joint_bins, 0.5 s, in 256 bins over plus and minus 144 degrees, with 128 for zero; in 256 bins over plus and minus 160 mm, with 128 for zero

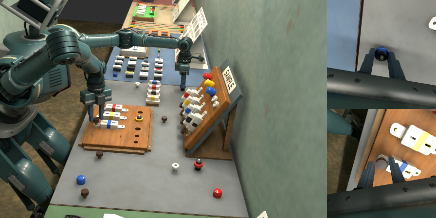R joints 132 21 -122 130 -65 57 136, 292 -67 858, 0 0 -100, 71 70 0, 32. L joints 86 48 -80 56 83 -91 16, 584 427 834, 5 1 -100, 14 -99 0, 29. Torso joints 260. Base. Camera 696 -1318 1595, -10 88 -46, 98 15 8

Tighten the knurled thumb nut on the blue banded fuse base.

121 131 134 128 123 135 74 74 128 128 128 128 128 128 128 0 128 128 128 128
